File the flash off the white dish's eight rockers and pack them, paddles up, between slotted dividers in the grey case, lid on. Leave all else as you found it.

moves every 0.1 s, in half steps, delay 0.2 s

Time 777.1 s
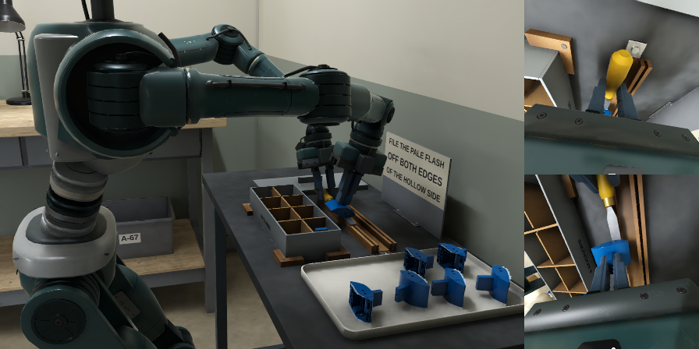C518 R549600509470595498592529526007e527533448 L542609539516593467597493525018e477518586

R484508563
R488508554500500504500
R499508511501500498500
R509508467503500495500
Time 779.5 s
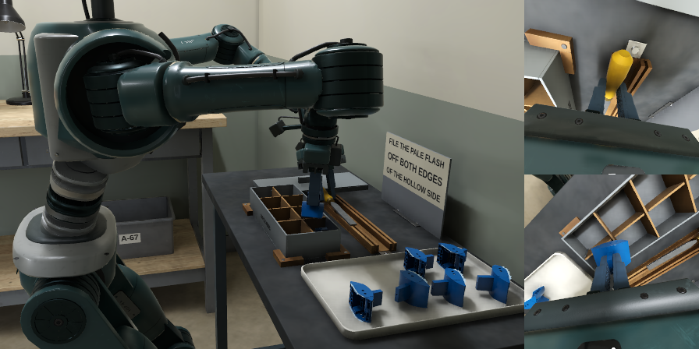C518 R526589480498599511502489599007e527521398 L542609539516593466597493525018e477518586

R483504484508474502500
R493504492504488502500 L500508500
R499502497
hold
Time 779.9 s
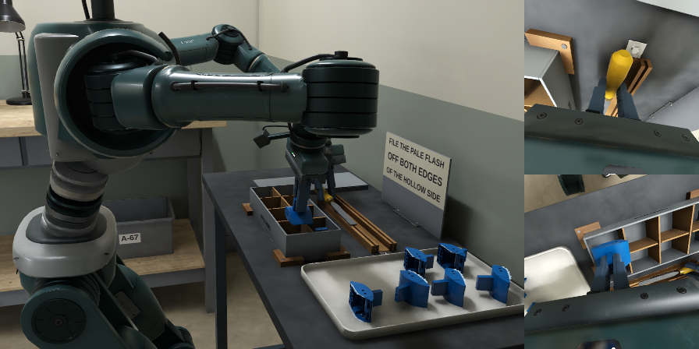C518 R521590475494598518476481595007e524524391 L542609539516593466597493525018e477518586

R502500501500500500500
R500502500
R499506502
R497514503502498501500
R495528502
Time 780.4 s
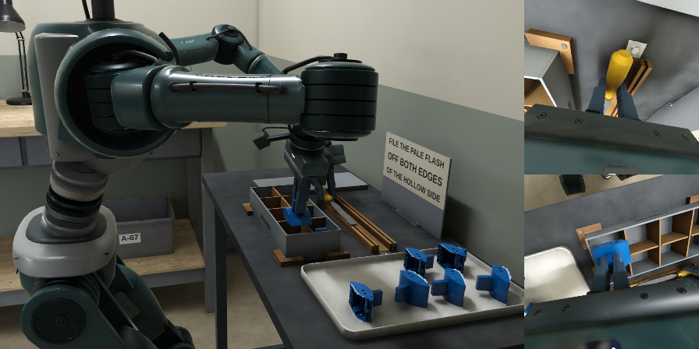C518 R521590475494598519475480595007e524524391 L542609539516593466597493525018e477518586

R495540502503498499500
R497550503e503520503
R499554502e505518509
R502550501
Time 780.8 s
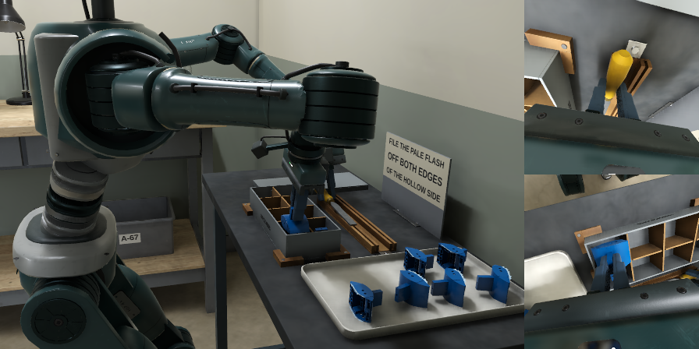C518 R520596475494598520473479594007e524527391 L542609539515593466597493525018e477518586

R502540501
R500526500
R500516500
hold
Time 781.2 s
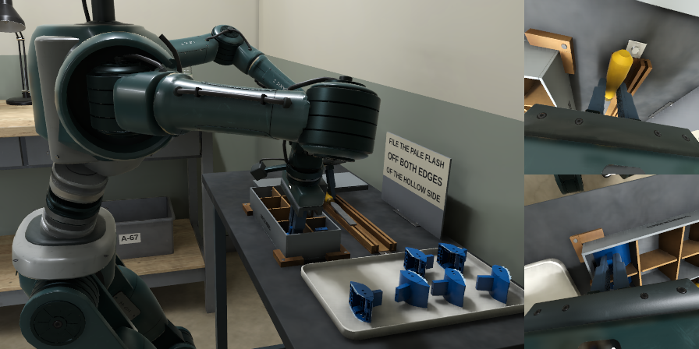C518 R520606475494598520473479594007e525531393 L542609539515593466597493525018e476518586

L500510500
hold
hold
R502500501
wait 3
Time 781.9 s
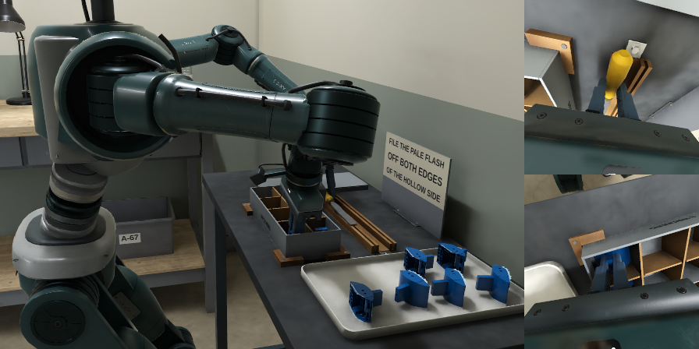C518 R520607475494598520473479594007e525531393 L542609539516593466597493525018e476519586

R500502500500500500510
R500502500500500500507
R500500500
R503494499
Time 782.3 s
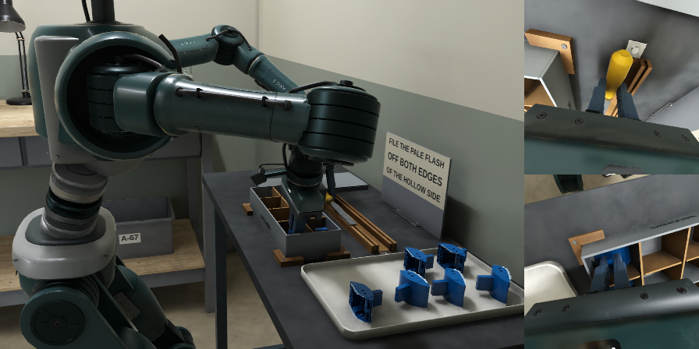C518 R520607475494598520473479594017e525531393 L542609539516593466597493525018e477519586

R503486497
R504470495499504502500
R508452493500508500500
R518446490498520499500
